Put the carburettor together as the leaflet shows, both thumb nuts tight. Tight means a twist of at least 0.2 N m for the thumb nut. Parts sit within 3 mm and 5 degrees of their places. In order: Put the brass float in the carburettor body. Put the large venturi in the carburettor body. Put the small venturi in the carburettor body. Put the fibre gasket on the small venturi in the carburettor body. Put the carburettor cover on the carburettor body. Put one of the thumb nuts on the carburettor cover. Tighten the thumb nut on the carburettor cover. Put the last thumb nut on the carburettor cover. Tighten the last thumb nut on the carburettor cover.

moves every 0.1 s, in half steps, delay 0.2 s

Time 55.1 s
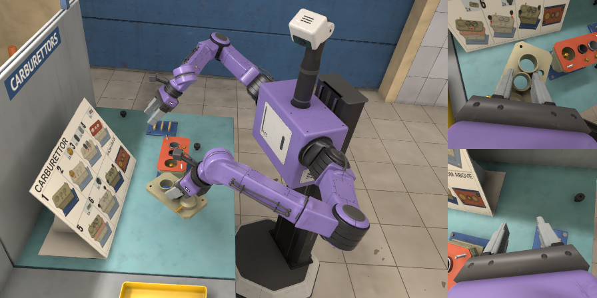C539 R445708535439577479466500594060e506670626 L481697440447577536555500583038e585671389

L525474621502568501500
L525488621502566501500
L522502611502562501500
L521512595500556500500
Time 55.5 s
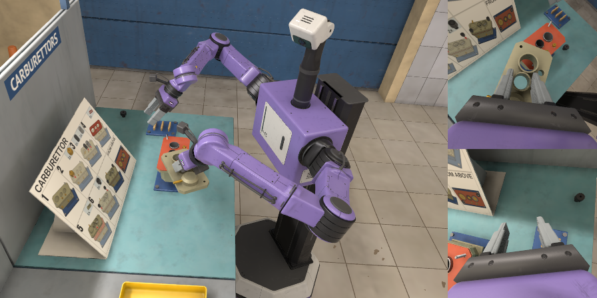C539 R445708535439577479466500594060e506670626 L485691460466577554584500554038e574669393

L516518570500544500500
L511520547500530500500
L505514523502516501500
L503506510
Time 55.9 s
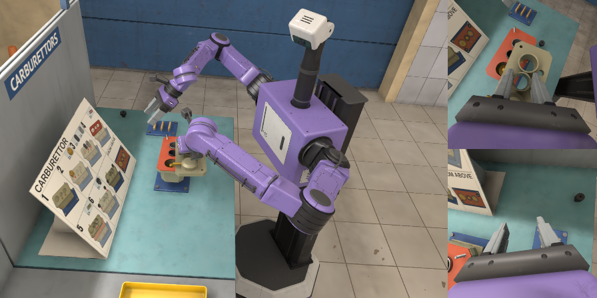C539 R445708535439577479466500594060e506670626 L488693476484577562597500525038e565669397

hold
hold
hold
hold
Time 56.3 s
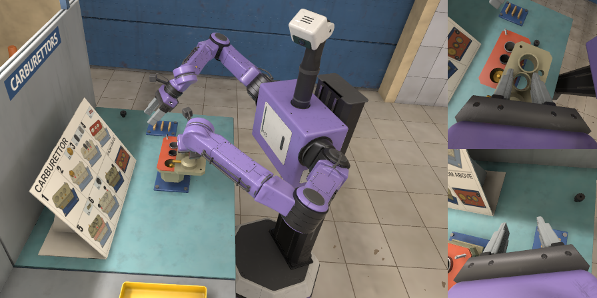C539 R445708535439577479466500594060e506670626 L488695478487577563598500520038e564669397

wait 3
L487498511
L471498524
L448498542
L436500553500502500500
L435500554
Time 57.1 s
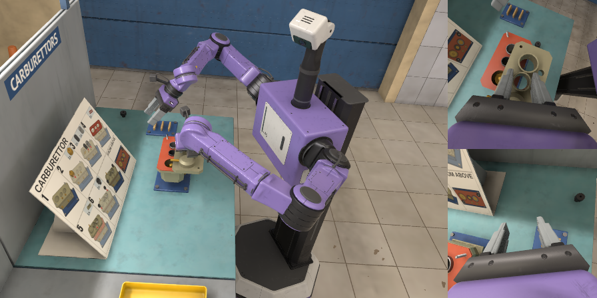C539 R445708535439577479466500594060e506670626 L484695481487577563598500520038e560669400

L442504547
L461508531500500500500
L478514517
L493512507
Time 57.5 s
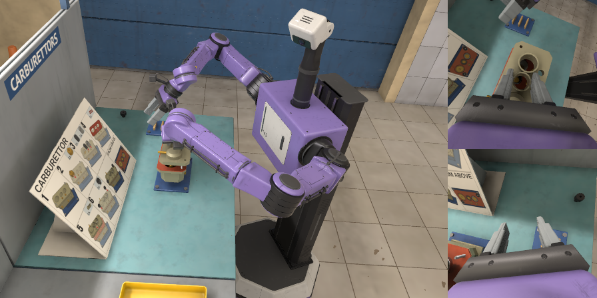C539 R445708535439577479466500594060e506670626 L474696490488577563598500519038e549668409

hold
hold
hold
hold
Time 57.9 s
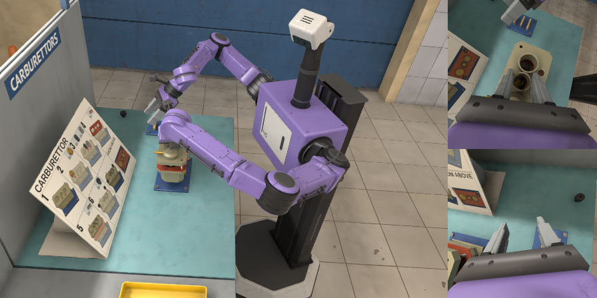C539 R445708535439577479466500594060e506670626 L473698490488577563598500519038e548669409

hold
L501498498
L501500498
L501504498
L501508498
L500510500
L502512501
L503514500
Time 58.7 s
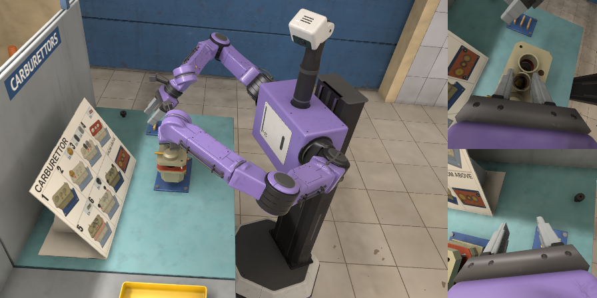C539 R445708535439577479466500594060e506670626 L473699490488577563598500519038e548669409

L501514498
L501512498
L501510498500500500500
L501512498
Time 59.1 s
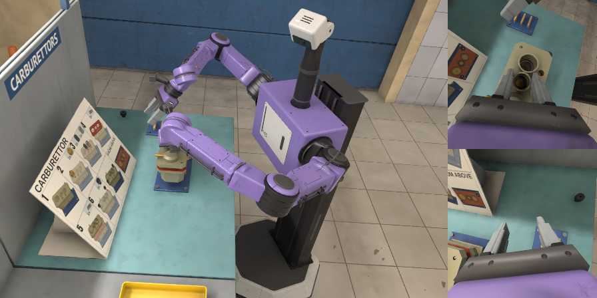C539 R445708535439577479466500594060e506670626 L473702490488577563598500519038e548671409

L501512498
L501510498
hold
hold
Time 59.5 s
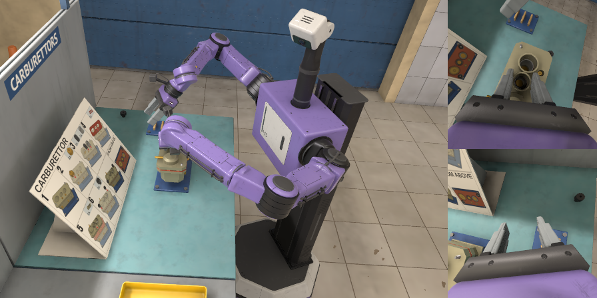C539 R445708535439577479466500594060e506670626 L473704490488576563598500519038e548672408

hold
L500498500500500500500
hold
hold
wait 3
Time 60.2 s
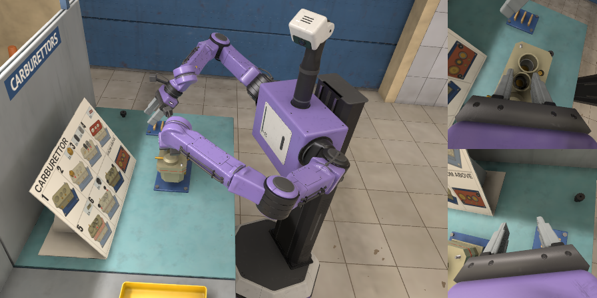C539 R445708535439577479466500594060e506670626 L473704490487576563598500519038e548672408

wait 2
R503500500500500500482 L500498500500500500510
R520504497503498492500 L500500500500500500505
R539510493506496485500
R566516486510494473500
R590522480513492465500 L503498500
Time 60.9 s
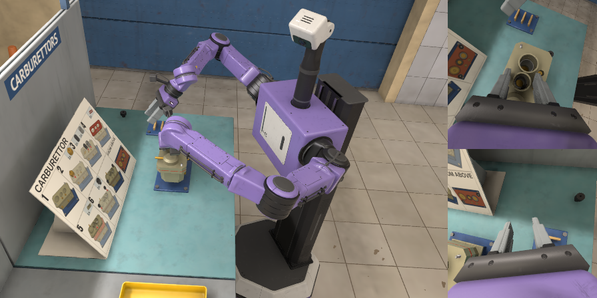C539 R446709535441578479466500594042e506669626 L473704490487576563598500519043e548672408

R609524477518488457500 L503486500
R623526475521486453500 L501472496498498499500
R629526476523486450500 L497460480498492499500
R629526476523488450500 L492458460498482499517
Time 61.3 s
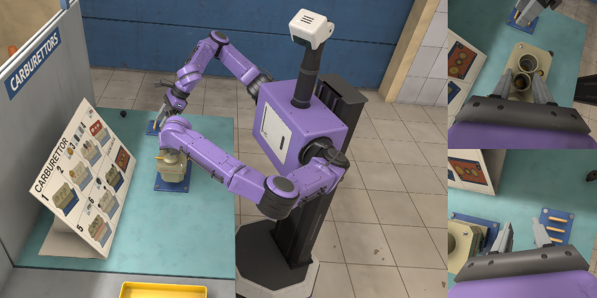C539 R462712532460590483461500592042e504665622 L473703490487576563598500520043e548671408

R618522478522488455500 L485470424500468500500
R604518481519490459500 L483486395500458500500
R579514485515492469500 L481502374499450502500
R557510489512494476500 L481512367499448502500
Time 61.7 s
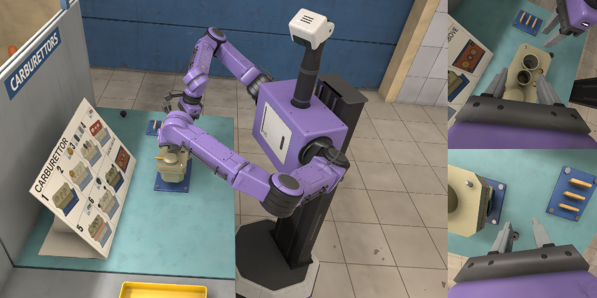C539 R483717528487599494454499589042e500659613 L471696482480577561595500531060e554668404

R531506495 L481520367498446499500
L483526368498444499500
R503500500 L485536369500442500500
L487542373499444502500
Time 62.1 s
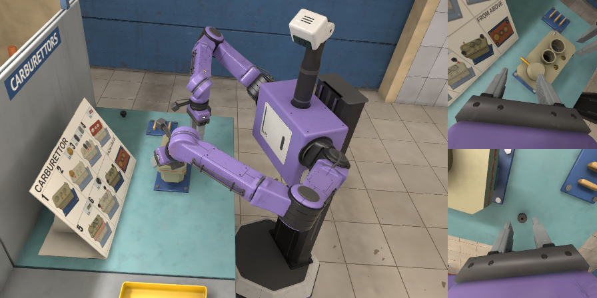C539 R492718526499600500451500587042e498658610 L468699459462577552581500559060e565670396

L490544383500448500500
L490540397500454500500
L492530421500464500500
L495522445497474500500
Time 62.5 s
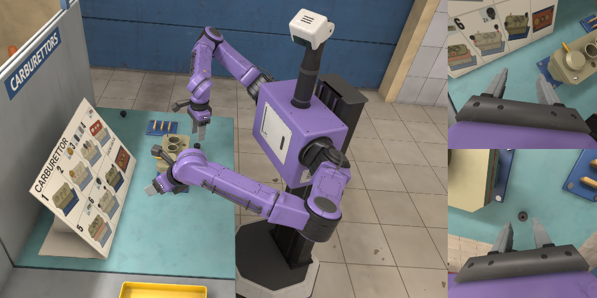C539 R493718526500600500451500587042e498658610 L465705438447577537557500582060e574673392

L499510470497484500500
L499504487
L500500497500498500500
hold
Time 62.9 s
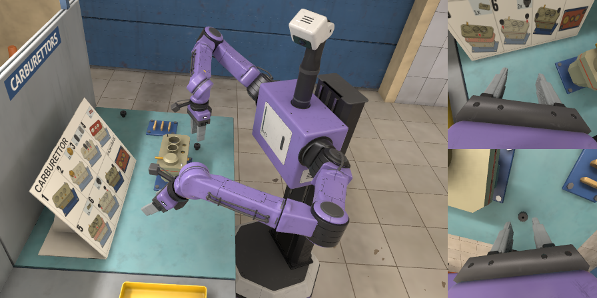C539 R492718526500600500451500587042e498658610 L465709429442577528544501590060e577673391

hold
R502516501
R502530501
R502542504
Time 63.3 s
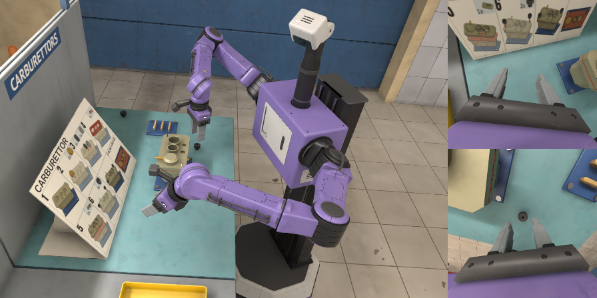C539 R492718526500600500451500587042e498658610 L464709428442577528544500590060e577673391

R502542504
R502538504
R502532501498498499500
R500528500
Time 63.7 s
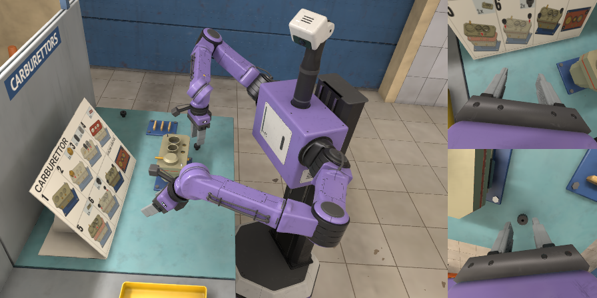C539 R493725526500600500451500587042e497661610 L464709428442577528544500590060e577673391

R500526500
R500518500500500500500
hold
hold
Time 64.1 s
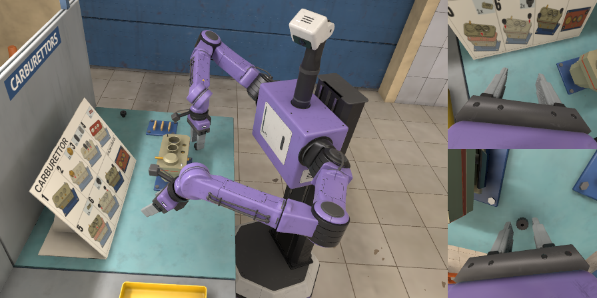C539 R493730526500600499450501587042e496662610 L464709428442577528544500590060e577673391

hold
R500500500500500500476
hold
hold
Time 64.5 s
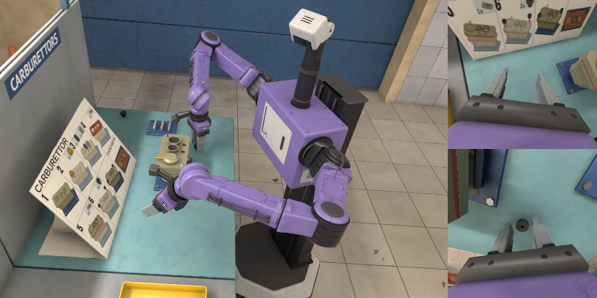C539 R493731526500600500450500587042e496662610 L464709428442577528544500590060e577673391

hold
hold
R500500500500500500492
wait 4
R501484498
R502468497500498500500
R509450484500490500500
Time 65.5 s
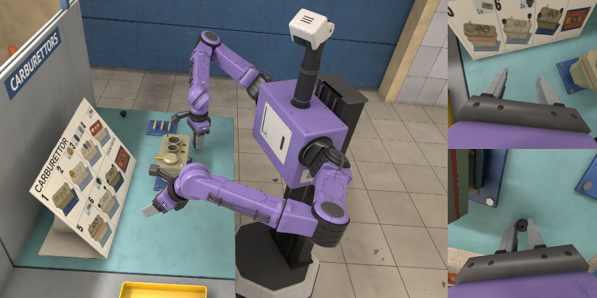C539 R493730526500600500450500587024e496662609 L464709428442577528544500590060e577673391

R518440468500480500500
R524430446500468500500
R524422429500462500500
R517422414500456500500
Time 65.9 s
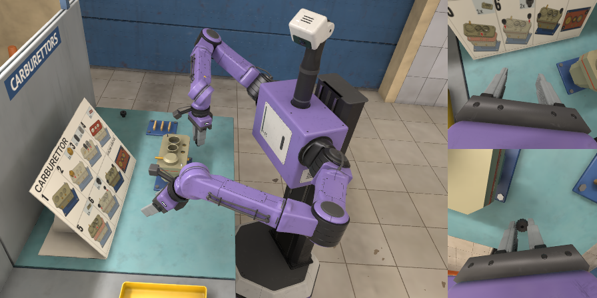C539 R495721522500600500442500582024e496657605 L464709429442577528544500590060e577673391

R508424405500456500500
R497430400500456500500
R488434396498460499500
R477442393498462499500
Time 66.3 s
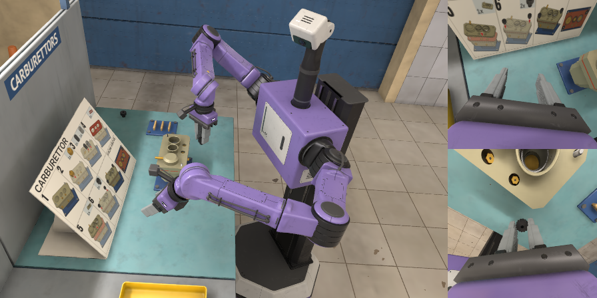C539 R497707506500600501423500564024e495649590 L464709428442577528544500590060e577673391

R469448392498464499500
R459456392499466502500
R453462396499468502500
R452476405499472502500
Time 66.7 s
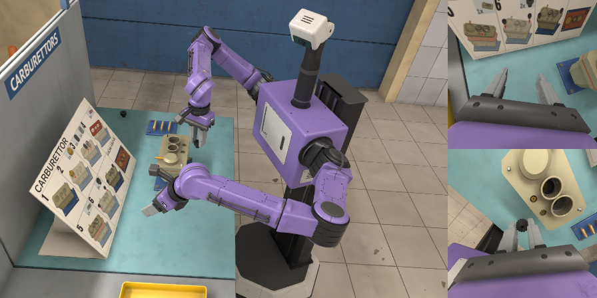C539 R492698488501600501411501545024e495644571 L464709428442577528544500590060e577673391

R453488418499474502500
R461500441499480502500
R470508459499486502500
R482508480499492502500
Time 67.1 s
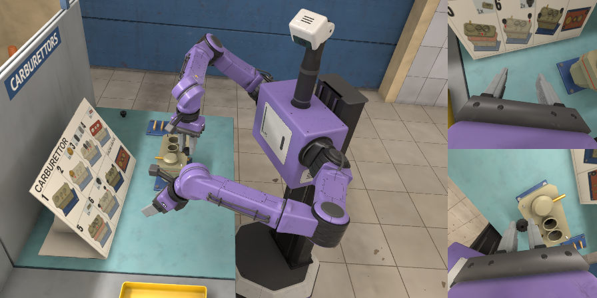C539 R485694473501600501405500530024e498645555 L464709428442577528544500590060e577673391

hold
hold
hold
hold
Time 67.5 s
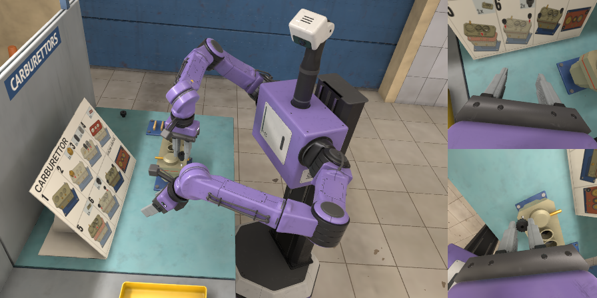C539 R483695470500600501403500526024e498646552 L464709428442577528544500590060e577673391

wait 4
R500512500498500499500
R500522500
R499528502
R499522502
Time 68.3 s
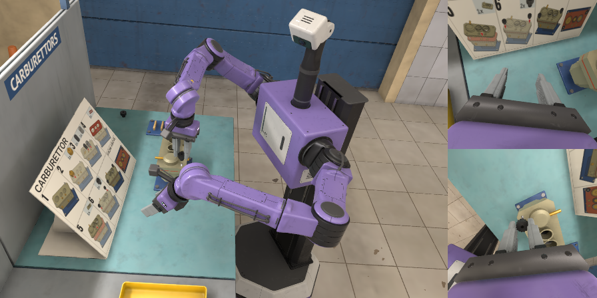C539 R483696470500600500404500526024e497647553 L465709428442577528544500590060e577673391

R500518503
R502514501500508500500
R502510501500544500500
R500508500500588500500
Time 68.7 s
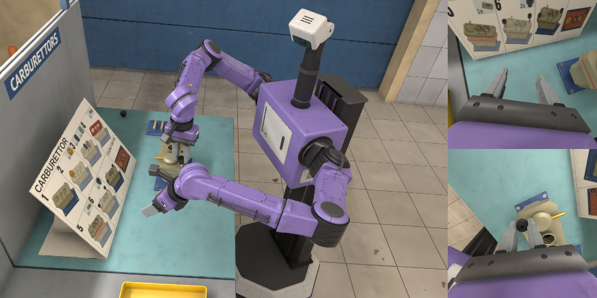C539 R483700470501600500404501527024e496648553 L464709428442577528544500590060e577673391

R498504499500620500500
R500502497501630498500
R498502499501632498500
R498502499501634498500
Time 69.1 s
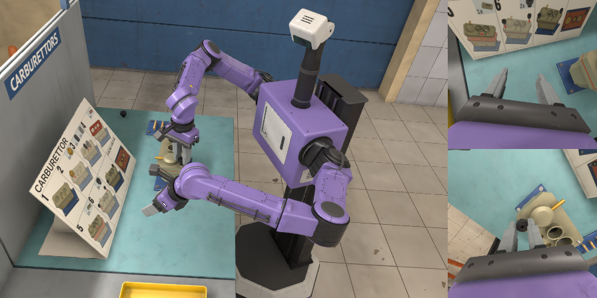C539 R483701470501600500428501570024e496648553 L465709429442577528544500590060e577673391

R498502499500634500500
R498502499502634501500
R498502499502632501500
R498502499503632500500
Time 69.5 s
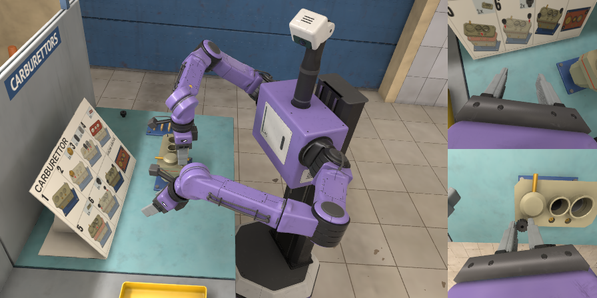C539 R483701470501600499500501600024e496648553 L465709428442577528544500590060e577673391

R498502499503632500500
R499502502503634500500
R499502502502634501500
R499502502500634500500
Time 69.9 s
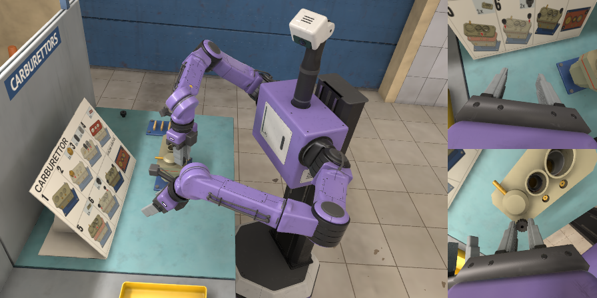C539 R483701470501600500571500571024e496648553 L465709429442577528544500590060e577673391

R499502502501632498500
R499502502501630498500
R500502500501612498500
R500502500501588498500
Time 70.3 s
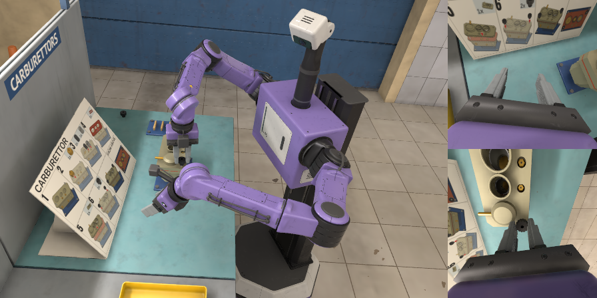C539 R483701470501600499600499499024e496648553 L465709428442577528544500590060e577673391

R502502501501552498500
R502502501500526500500
hold
hold
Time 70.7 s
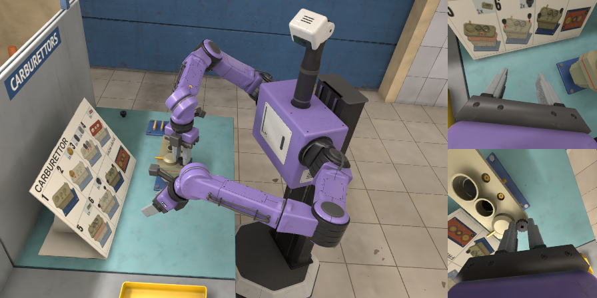C539 R483701470501600500587499451024e496648553 L465709428442577528544500590060e577673391

hold
R500500500500500500500
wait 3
R502502501500482500510
R502502501500462500509
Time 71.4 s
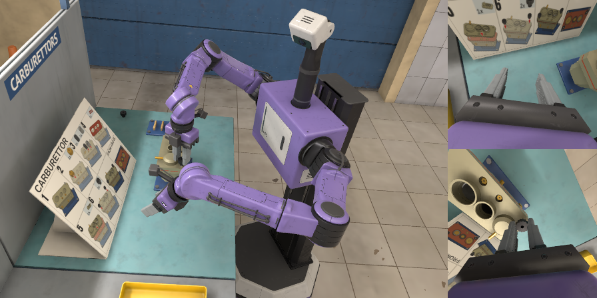C539 R483701470501600499586499449024e496648553 L464709428442577528544500590060e577673391

R502504501500422500500
R500502500500390500500
R500500500500366500500
R500500500500358500500
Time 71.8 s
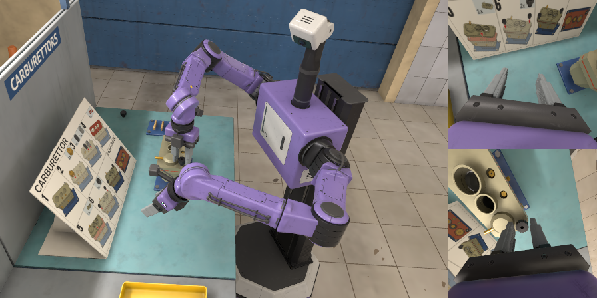C539 R483702470501600500599499485033e496648553 L464709428442577528544500590060e577673391

R500500500500356500500
R500500500500356500500
R500500500498356499500
R500500500498356499500
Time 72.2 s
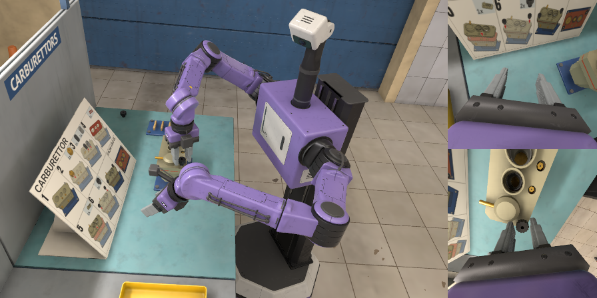C539 R483702470501600500577499564033e496649553 L464709428442577528544500590060e577673391

R500500500498356499500
R500498500499356502500
R502498501499356502500
R502500501499354502500
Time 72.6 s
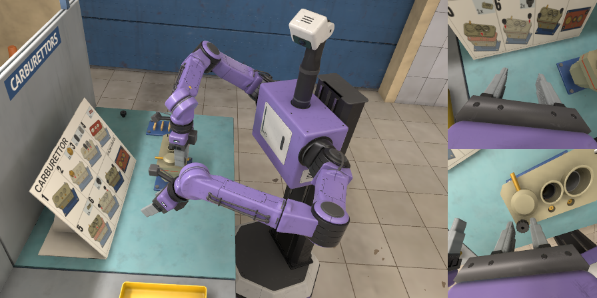C539 R483702470501600500501500600033e495649553 L464709428442577528544500590060e577673391

R500500500498356499500
R500500500498356499500
R500500500498356499500
R500500500497356500500
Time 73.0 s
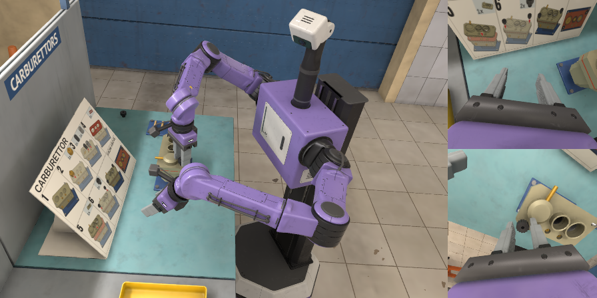C539 R483702470501600500425501566033e495649553 L464709428442577528544500590060e577673391

R500500500499356502500
R499500502499356502500
R499500502500356500500
R500500500498356499500
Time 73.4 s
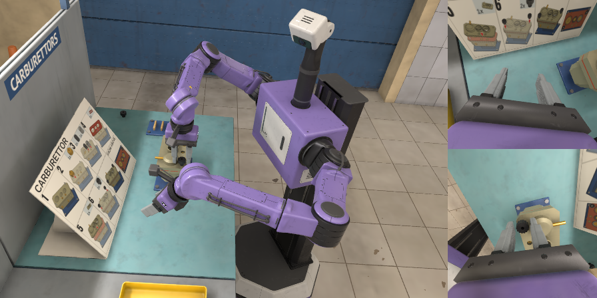C539 R483702470500600500401500485033e495650553 L464709428442577528544500590060e577673391

R500498500498356499500
R500500500498356499500
R500500500500356500500
R500500500500356500500
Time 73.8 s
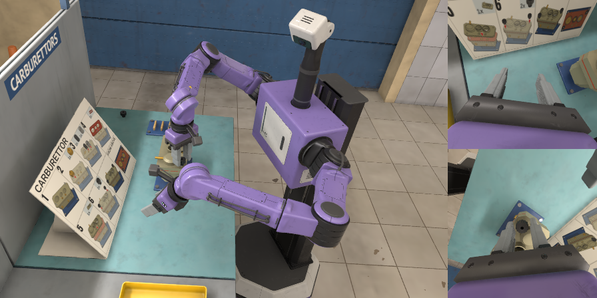C539 R483702470501600499447500415033e495650553 L464709428442577528544500590060e577673391

R500500500500356500500
R502500501500360500500
R502500501500380500500
R502500501500408500480
